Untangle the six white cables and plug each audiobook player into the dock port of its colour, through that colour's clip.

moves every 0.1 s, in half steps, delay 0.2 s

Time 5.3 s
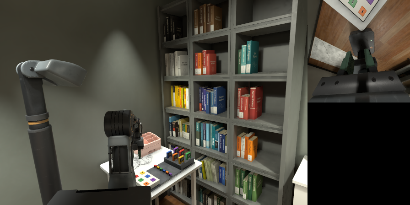C510 R467620483500600500600500495030e462544403

B500500414
B500500413
B500500413
B500500412
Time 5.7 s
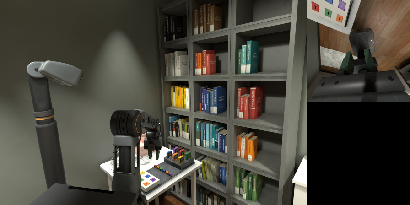C510 R493620479500600500596500471030e469544402

B500500412
B500500413
B500500415
B500500419
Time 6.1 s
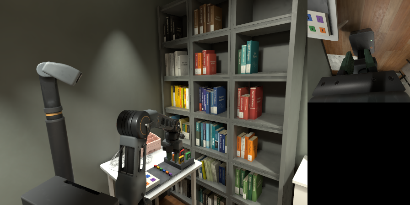C510 R518620468500600500585500448030e475544399

B500500422
B500500426
B500500432
B500500438
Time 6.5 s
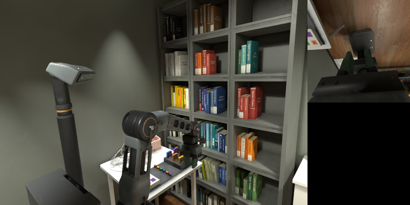C510 R538620452500600500571500430030e481544395

B500500444
B500500450
B500500458
R499500502 B500500465
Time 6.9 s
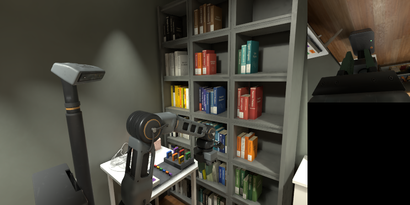C510 R551620437500600500558500418030e485544391

B500500473
B500500481
B500500489
R499500502500498500500 B501500496
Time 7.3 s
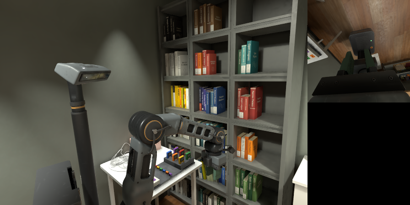C510 R556620429500600500550500413030e486544388

B507500499
B517500498
B527500496
B536500493
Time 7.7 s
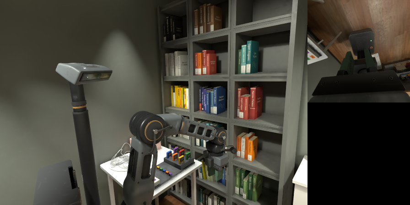C510 R558620428500600500549500413030e487544388

B545500491
B553499489
B560499488
B565499489
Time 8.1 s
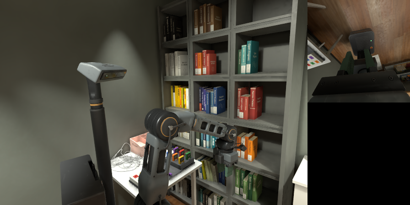C510 R573620434500600500547500412030e500544395

B569499490
B571499488
B572499488
B572499488
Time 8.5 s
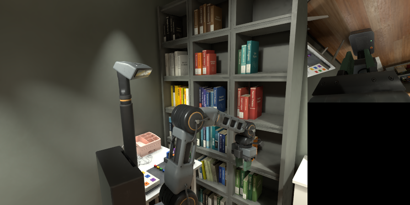C510 R600620443500600500544500410030e524544406

B568499488
B565499489
B560500490
B555500491
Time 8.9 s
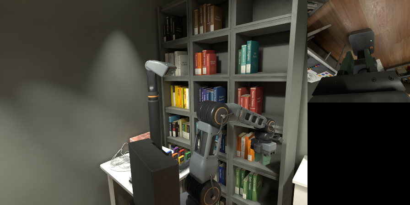C510 R628620452500600500541500409030e551544418

B547500491
B539500491
B529500494
B519500496
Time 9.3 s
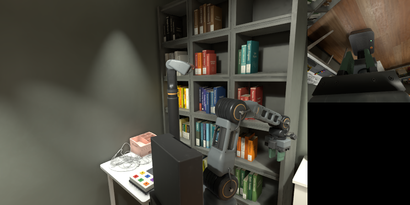C510 R649620458500600500539500408030e573544426

B509500498
B503500502
B502500507
B503500514
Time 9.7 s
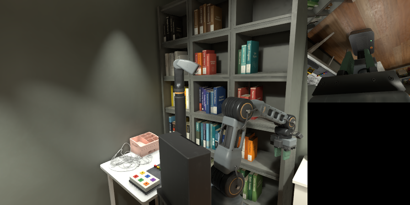C510 R656620460500600500538500407030e581544429

B505500521
B507500527
B508500532
B510500538
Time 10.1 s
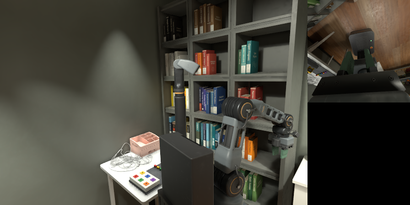C510 R655620464500600500542500409030e582544431

B511500543
R499500502 B513501549
B514501553
B516501558
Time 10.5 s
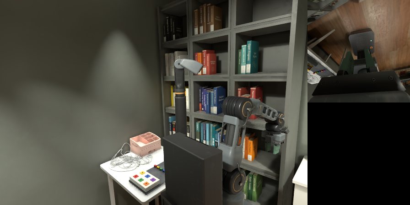C510 R654620477500600500551500414030e584544435

B517501562
B518501567
B519501571
B521501575
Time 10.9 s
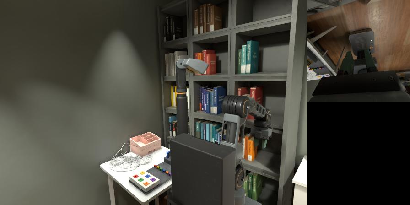C510 R648620497500600500565500424030e587544443

B522501578
R499500502 B522502581
B522502585
B523502587
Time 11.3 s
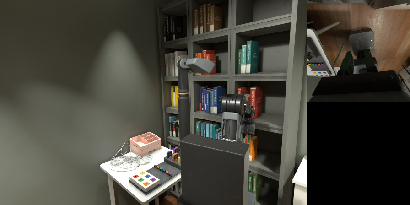C510 R636620519500600500580500440030e588544453

B524502587
B524502589
B524502589
B524502590
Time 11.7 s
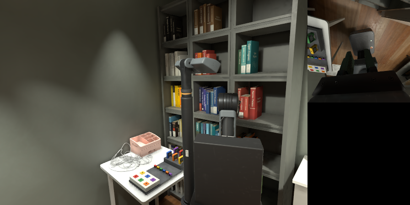C510 R617620541500600500592500462030e587544465

B525502591
B524502590
B524502589
B524502587
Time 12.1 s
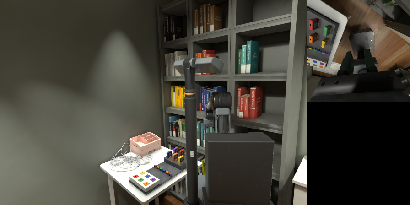C510 R592620558500600500599500487030e583544477

B524502587
B523502584
B522502581
B521502577
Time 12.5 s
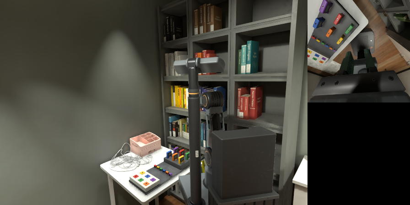C510 R564620568500600500599500513030e575544487

B520502575
B519502571
B519502568
B518502563
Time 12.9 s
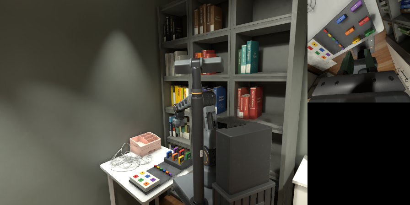C510 R538620571500600500594500535030e567544495

B516502559
B514502553
B513502549
R502500501 B512501544
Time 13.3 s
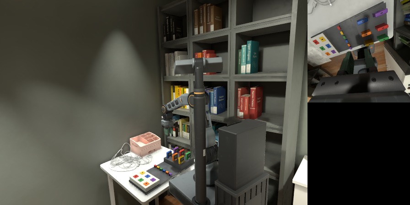C510 R517620569500600500586500551030e559544499

B511501538
B509501533
B507501529
B505501522
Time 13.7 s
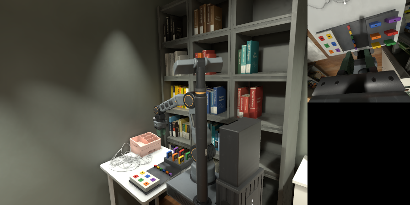C510 R503620565500600500579500561030e553544501

B504501516
R501500503 B503501510
hold
hold
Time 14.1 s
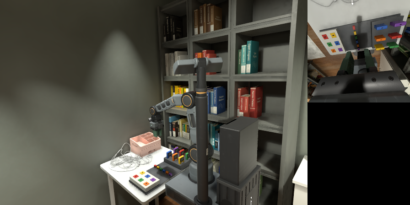C510 R497620563500600500575500566030e550544502

hold
hold
B500500500
R500506500
R500520500e500518500
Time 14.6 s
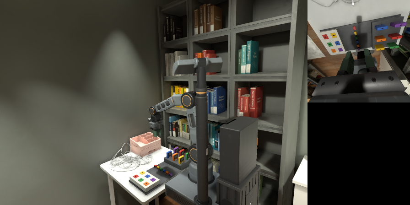C510 R496620563500600500575500566030e549544502

R500536500e500536500
R500548500e500546500
R500550500e499544502
R500546500e499542502
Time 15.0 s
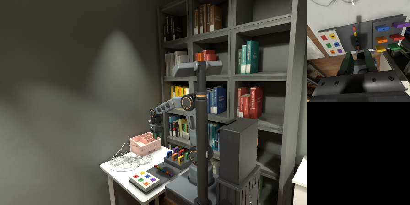C510 R496626563500600500575500566030e549547503

R500534500e501542498
Re503528497
hold
hold
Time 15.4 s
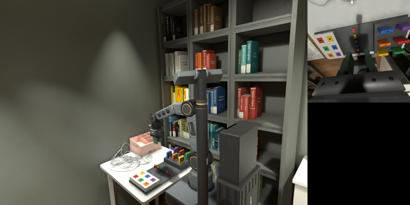C510 R496634563500600500575500566030e549556503

hold
hold
R473534529500502500496
R446568559500504500500
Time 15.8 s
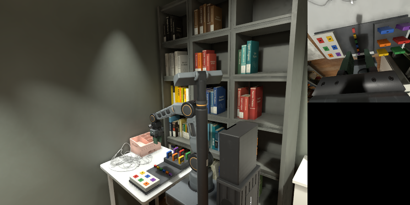C510 R496634563500600500575500566030e549558502

R430588575500506500500
R432586574500508500500
R436588572502510501500
R438594566502510501500
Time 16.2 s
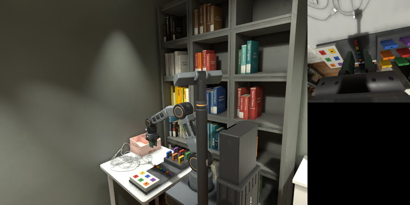C510 R486647574501600499577500563026e539562514

R449602553502510501500
R461608541501508503500
R472598531501506503500
R481576522
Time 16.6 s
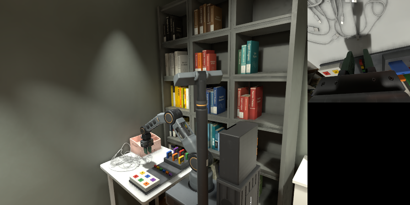C510 R474667586501600499581500558026e525575530

R490542513502502501500
hold
R499502502
hold
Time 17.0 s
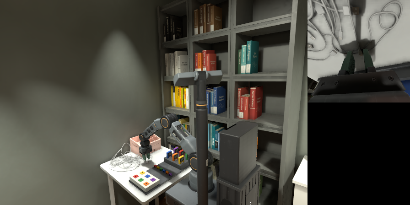C510 R471680591500600500583500556026e518585537

hold
R503516499500496500500
R503532499500492500500
R503536499
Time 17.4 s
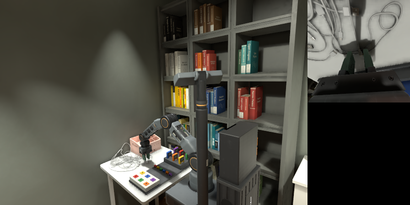C510 R470681591500600500583500556026e518585537

R500526500
R500514500
hold
hold
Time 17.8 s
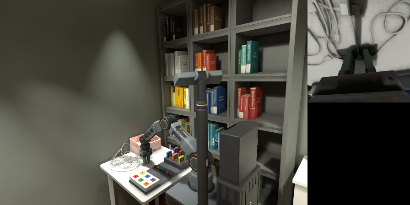C510 R471687590500600500581500559026e517588539

R500502500
R500506500
hold
hold
hold
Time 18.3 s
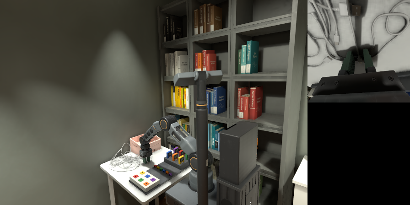C510 R471688590500600500581500559026e517589539

hold
R500506500
R500508500
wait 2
R500506500
R499502502500500500490
R499502502500500500490
R499502502500500500490
hold
R500502500500500500491
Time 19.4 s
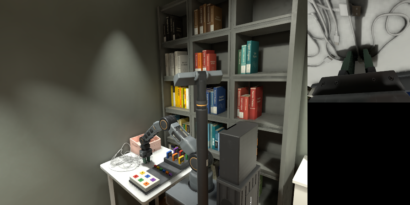C510 R471688591500600500581500559021e517589539

R500502500500500500492
R500502500500500500494
R502502501500500500495
R502502501500500500495
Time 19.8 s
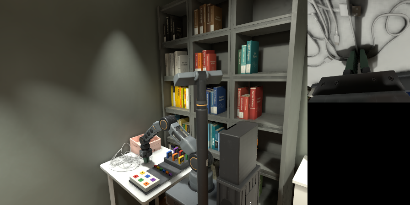C510 R471688591500600500581500559011e517589539

hold
R500502500
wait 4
R503452503
R505400504500502500500
R506368505
